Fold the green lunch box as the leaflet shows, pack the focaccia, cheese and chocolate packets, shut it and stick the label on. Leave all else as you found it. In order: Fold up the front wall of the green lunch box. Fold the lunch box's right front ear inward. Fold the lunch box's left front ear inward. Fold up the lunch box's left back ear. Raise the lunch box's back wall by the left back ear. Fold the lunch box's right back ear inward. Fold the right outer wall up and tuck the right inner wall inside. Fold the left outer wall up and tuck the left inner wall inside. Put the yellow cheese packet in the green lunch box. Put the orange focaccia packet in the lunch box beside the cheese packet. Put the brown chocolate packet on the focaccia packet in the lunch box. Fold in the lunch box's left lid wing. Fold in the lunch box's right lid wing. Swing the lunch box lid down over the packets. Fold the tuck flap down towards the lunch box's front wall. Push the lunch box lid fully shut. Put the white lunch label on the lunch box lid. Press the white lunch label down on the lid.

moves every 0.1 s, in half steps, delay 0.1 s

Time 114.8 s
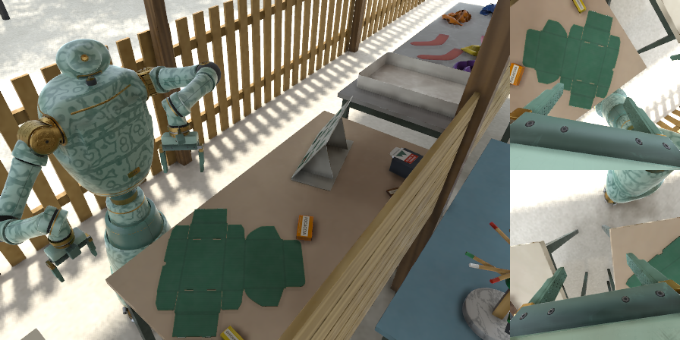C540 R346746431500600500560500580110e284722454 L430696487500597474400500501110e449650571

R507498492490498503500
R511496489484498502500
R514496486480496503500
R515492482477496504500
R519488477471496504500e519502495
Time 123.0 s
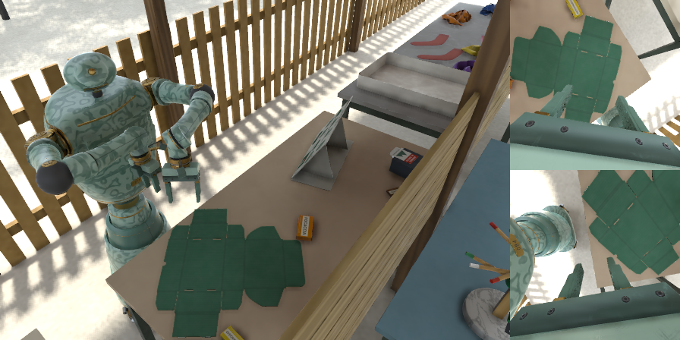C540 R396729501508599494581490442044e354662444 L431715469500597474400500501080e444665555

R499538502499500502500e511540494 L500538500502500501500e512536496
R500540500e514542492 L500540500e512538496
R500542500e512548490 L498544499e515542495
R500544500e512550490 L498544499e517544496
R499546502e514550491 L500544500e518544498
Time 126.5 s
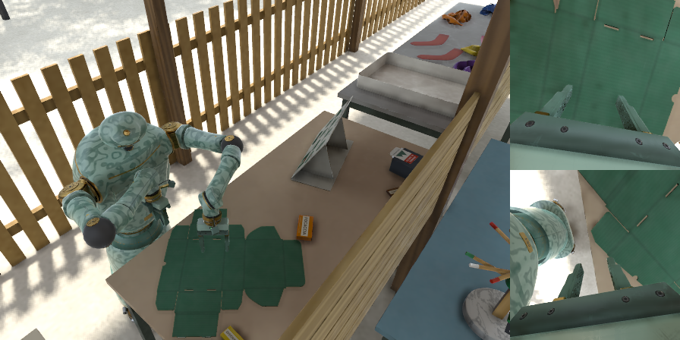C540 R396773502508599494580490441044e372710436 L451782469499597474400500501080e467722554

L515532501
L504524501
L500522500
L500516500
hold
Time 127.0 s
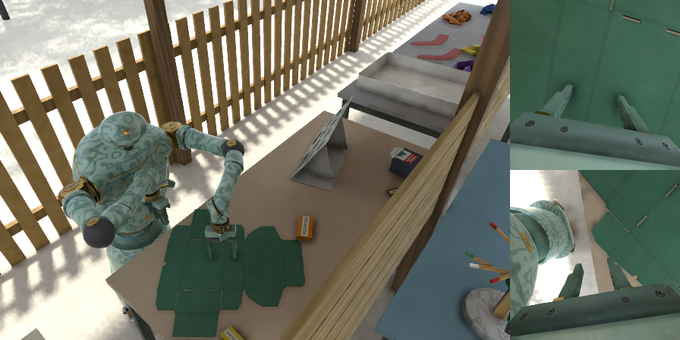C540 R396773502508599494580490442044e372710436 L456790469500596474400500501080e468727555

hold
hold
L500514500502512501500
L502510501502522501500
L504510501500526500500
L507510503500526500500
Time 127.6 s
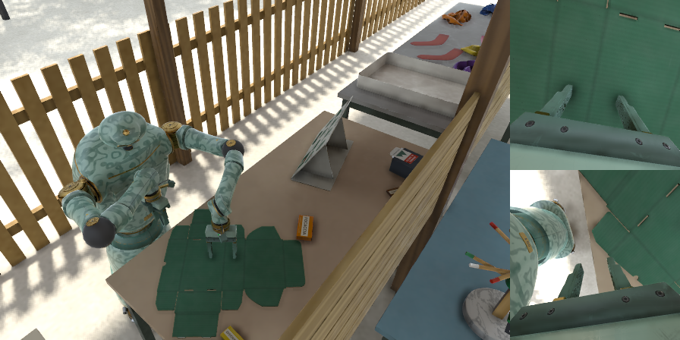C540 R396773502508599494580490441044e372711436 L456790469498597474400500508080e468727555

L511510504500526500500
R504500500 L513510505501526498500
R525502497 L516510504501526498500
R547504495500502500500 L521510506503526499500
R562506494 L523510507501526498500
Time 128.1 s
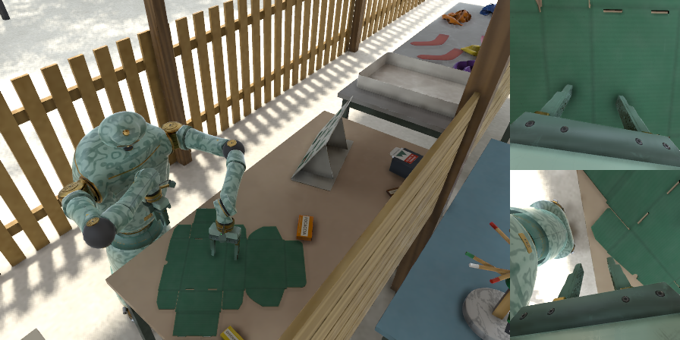C540 R397773501508599494580490442044e372711436 L458790469492596475405500530080e468728556

R564506495 L525510507501526498500
R562504494 L527510508501526498500
R562504494 L531510510501526498500
R563506492500502500500 L532510510501526498500
R559506493 L532510510501526498500
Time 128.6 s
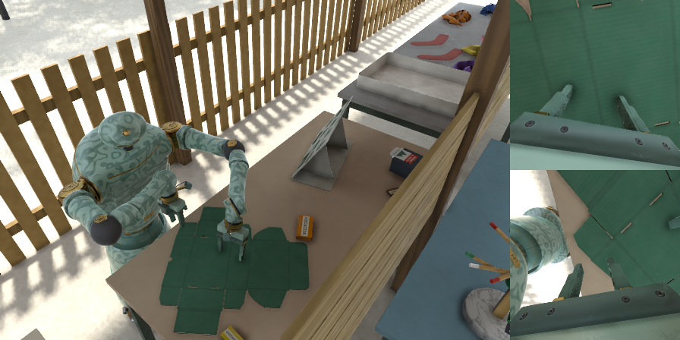C540 R414774500508599494580490441044e377711439 L464789471486596477413500550080e469728556

R536502497 L522510509
R513500499 L511510504501508498500
hold
hold
L502510501501500498500
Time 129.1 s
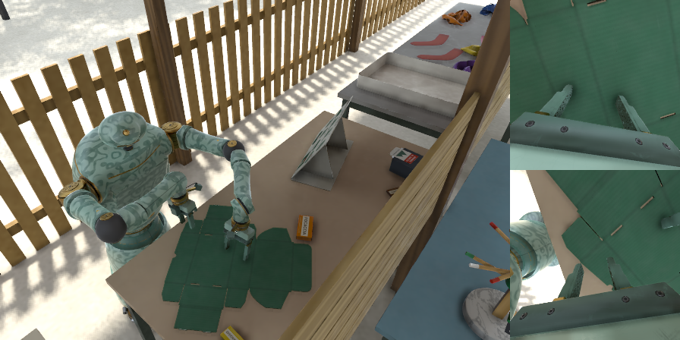C540 R421775499508599494579490440044e379712441 L468790472484596479420500560080e469728556

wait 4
R502500501
R503502499
hold
hold
hold
R493508484501490503500 L502500501
R486518469501478503500 L500492500501498498500
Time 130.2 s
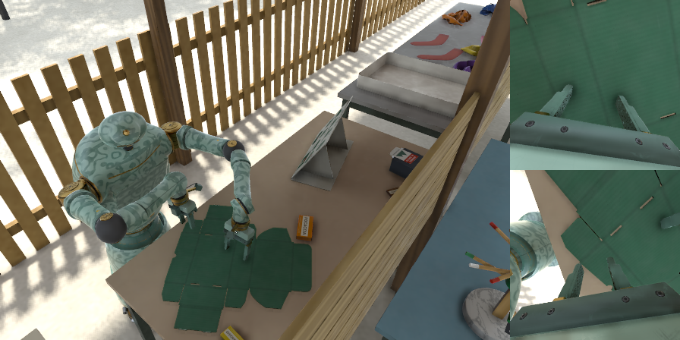C540 R422775499508599494579490440044e379712441 L468790472484596479420500560080e469728556

R481524461502472505500 L496490499501486498500
R480522462502470505500 L490490498500474500500
R481522461502472505500 L489494500500466500500
R481522461502472505500 L490498498500464500500
R481522461500472504500 L492498499500464500500
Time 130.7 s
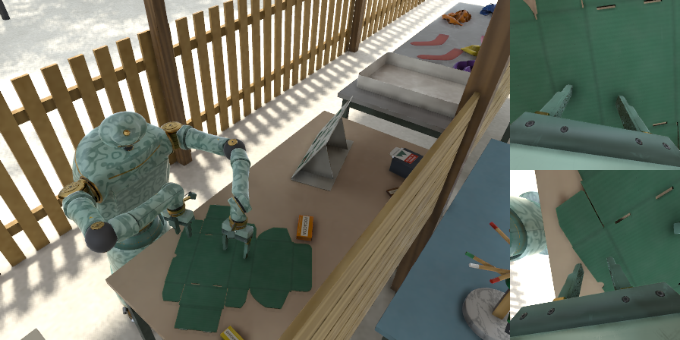C540 R418781489505600497591494460044e372715434 L467788472488597477411500547080e469727557

R481522461500472504500 L490498498500466500500
R481522461502472505500 L489498500500466500500
R482522463502474505500 L489502500500468500500
R488520476501484503500 L496508500500478500500
R495520492 L497516501
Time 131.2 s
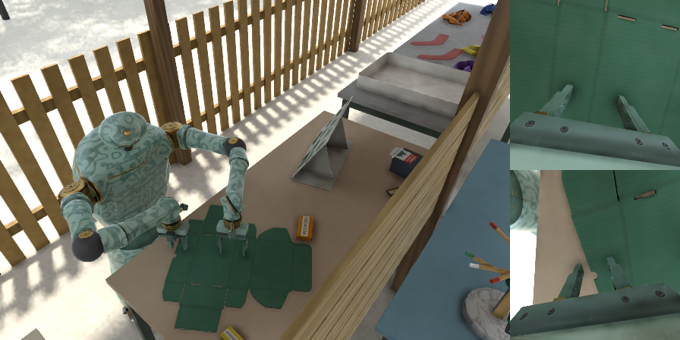C540 R413787479501600500599499484044e363717428 L465788472496597475401500517080e470726558

R497518501 L499514502
R500516504 L499506502500502500500
R505514519500510500500 L502506501500510500500
R510512536501518503500 L504506501500520500500
R516512549501522503500 L506508502500524500500
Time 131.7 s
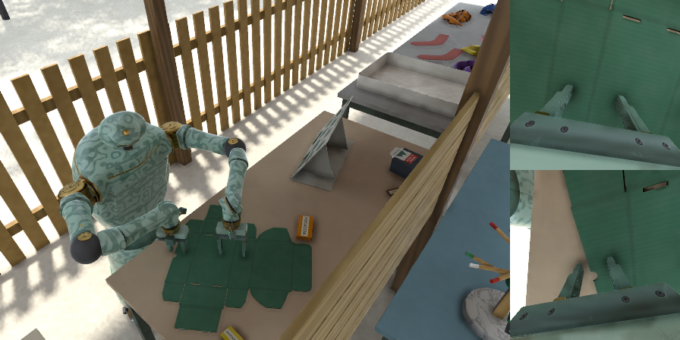C540 R413790478502600499599498484044e363719428 L465790472496597474401500515080e470727558

R517512551501522503500 L506508500501524498500
R517512550503524503500 L506508500501524498500
R520512548503524503500 L506508500500524500500
R523512547503522503500 L508508501500526500500
R524512548503522503500 L508508501500526500500
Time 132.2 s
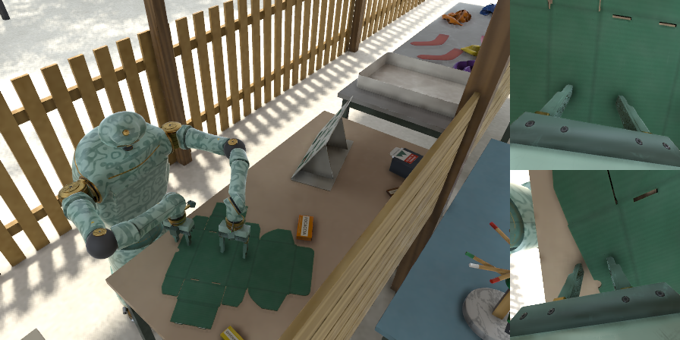C540 R417790489501600499593498463044e373720434 L466790472491597476406500535080e470728558

R525512546502522501500 L506508500500526500500
R528512545502522501500 L506508500500524500500
R530512544504522501500 L506508500500524500500
R529512541503522503500 L506508500500524500500
R521512529 L504508500498516499500
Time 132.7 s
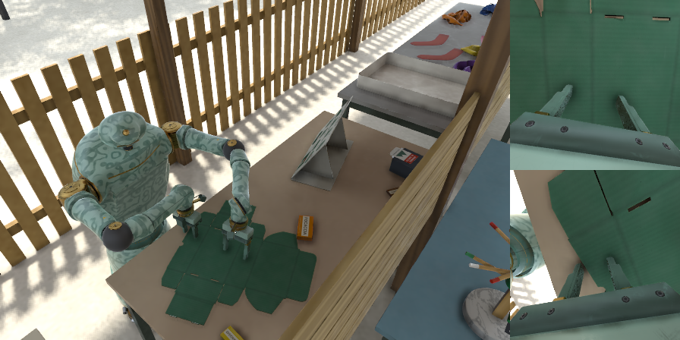C540 R423790500501600499583498444044e382722442 L468790472486597479416500554080e469728556

R509512514504504501500
L500508500500502500500
hold
hold
R500498504499500497500 L500496500
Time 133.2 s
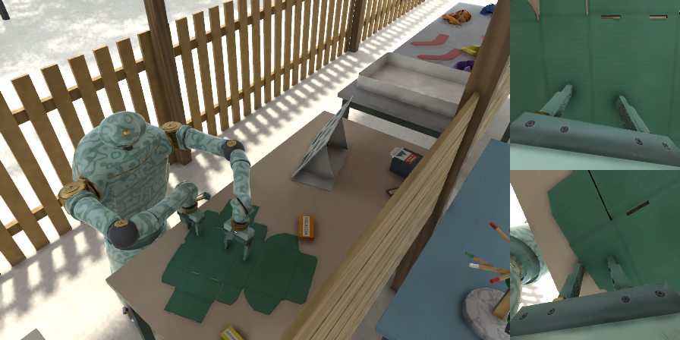C540 R426790503501600499579499439044e385723445 L468790472484597479420500560080e468728556

R500486506495500492500 L500486500
R497472507494498489500 L500474500
R493466506494498489500 L497472501
R495478502496500494500 L497482501
R500492500 L500494500
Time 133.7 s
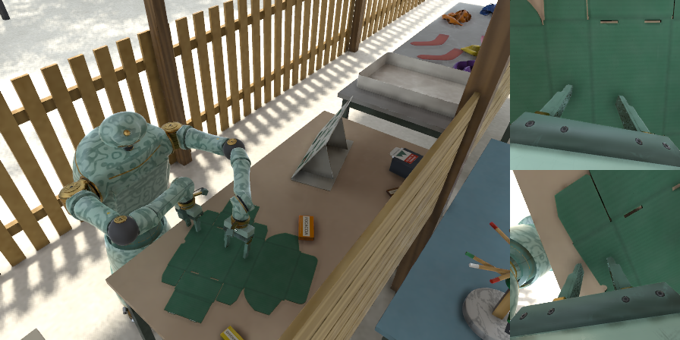C540 R425785504508600495580491440044e385719445 L468786473484597479420500560080e469726556

hold
hold
hold
hold
B500499501
B500492508
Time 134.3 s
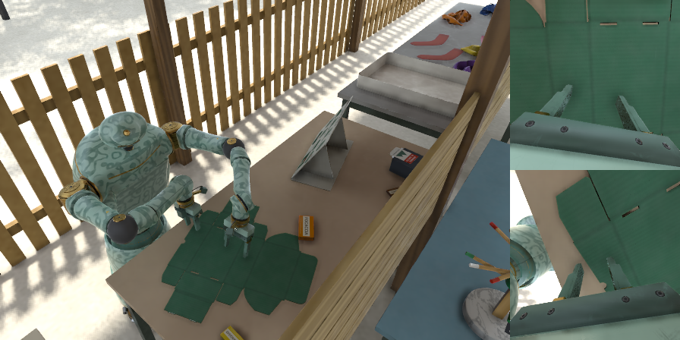C540 R425784504508599494579490440044e385718445 L468785472484597479420500560080e468725556

B500478520
B501463534
B502451546
B503444553
B503441556
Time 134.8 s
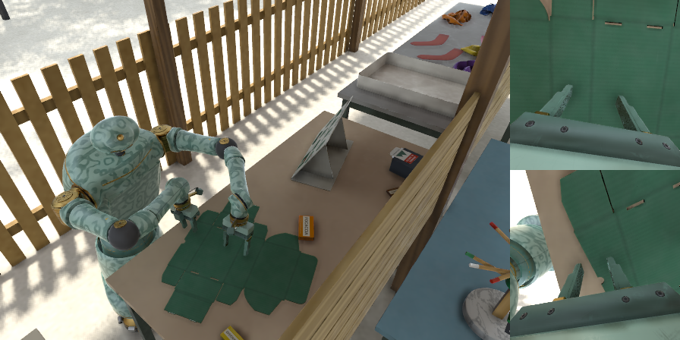C540 R422784500509599495585490449044e388718439 L468785474486597478414500551080e461725556

B503443553
B502450546
B502462535
B501477522
hold
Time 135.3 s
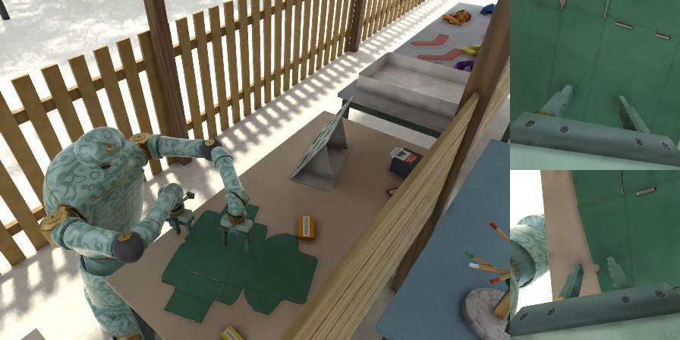C540 R418784494510599496593490463044e394718427 L468785475490597476407500536080e446725556

hold
hold
hold
hold
hold
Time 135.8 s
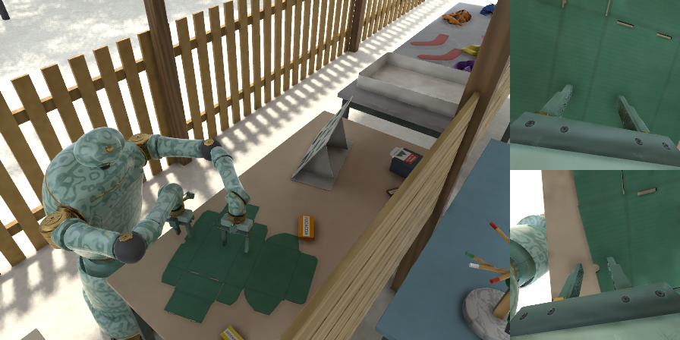C540 R418784494510599496593490464044e395718427 L468785475490597476407500536080e445725556

hold
R502512501 L502510501
R506526500 L504524501
R509532499 L506530502
R507530498 L506528502
R504518500 L501516503
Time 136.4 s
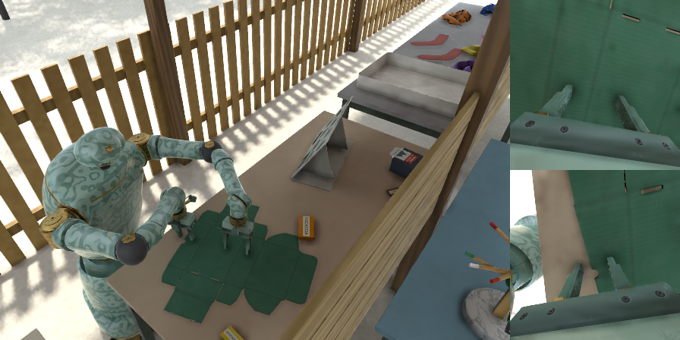C540 R419789494509599496593490464044e396721427 L469790476490597476407499536080e445728555

R502512501
hold
hold
R506510500 L502522501
R513506501 L502530501
R520506499
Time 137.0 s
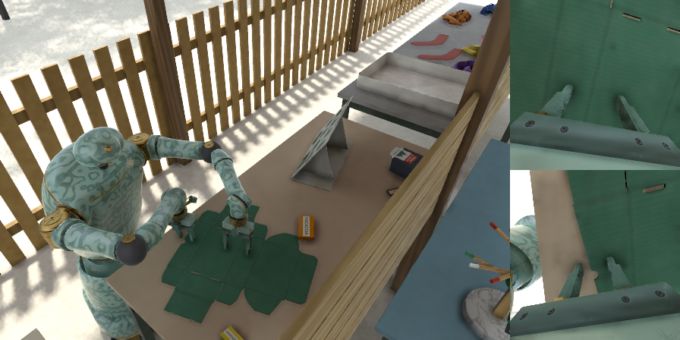C540 R419790494508600496593491464044e396721427 L469790476490596475407500536080e445728555

R526504495 L502532501
R529504492
R528502489
R522494493
R517486494 L501532503
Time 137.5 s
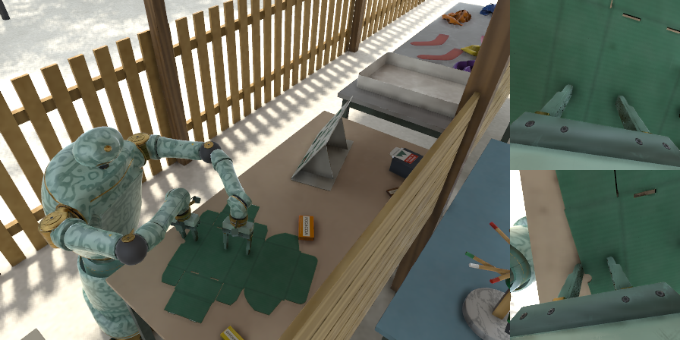C540 R423790493508600497593491464045e396722427 L469790476490596475407500536080e445729555

R517474494 L499532502
R520466493
R526458489
R533454487
R541452483
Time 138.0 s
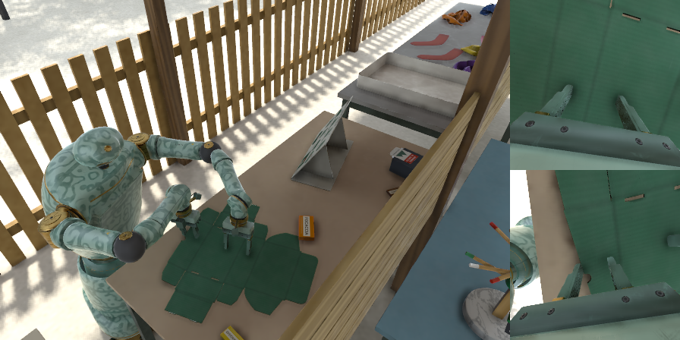C540 R425783492508600497593491464045e396718427 L469790476490596475407500535079e445729555

R529458485499500497500
R487468489498500495500
R442484489497500492500
R436510484495500490500
R454532480496500488500
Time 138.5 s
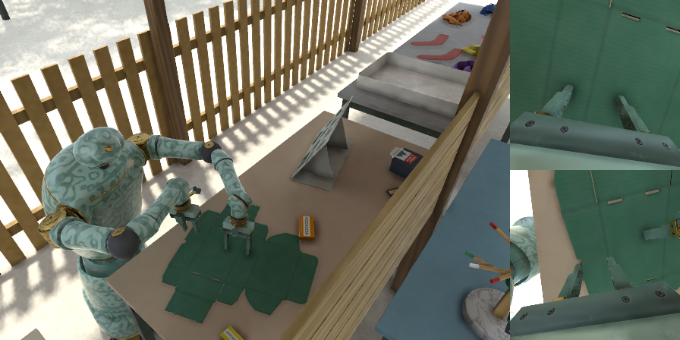C540 R424774489512599495592487464044e393711424 L469790476490596475407500535079e445729555

R467544479494500487500
R474544479494500487500
R489546485492500482500
R505542491490500475500
R524520492489500472500
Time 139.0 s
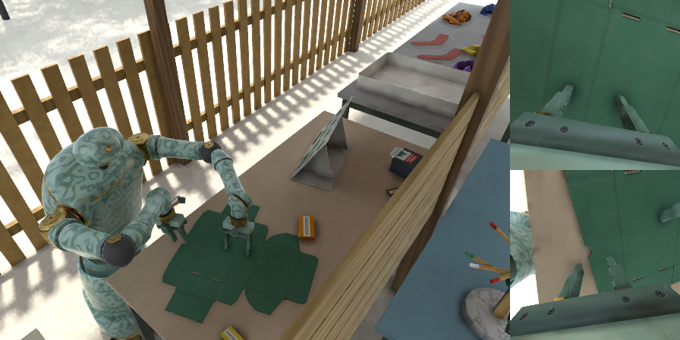C540 R416784484526596490590472465044e391713420 L469790476490596475407500535079e445729555

R537492486489500472500
R538464485490500475500
R535448486492500477500
R540444485493500480500
R548452482493500484500
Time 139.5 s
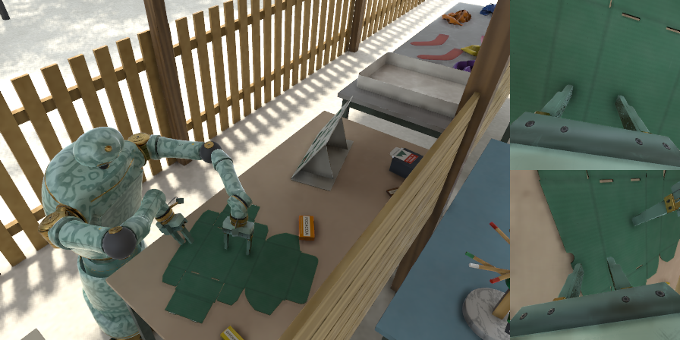C540 R423780481548586482580449469044e391707424 L469790476490596475407500535079e445729555

R556466477
R566482474
R571502472
R571518472
R563534475
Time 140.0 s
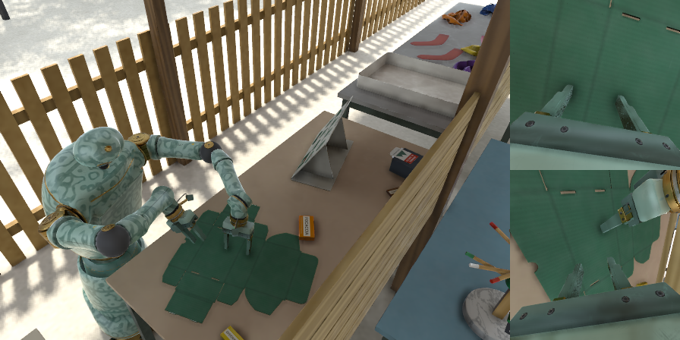C540 R440773475553582479577443471044e389706421 L469790476490596475407500535079e445729555

R550544481
R535554488
R522552493
R510534495
hold
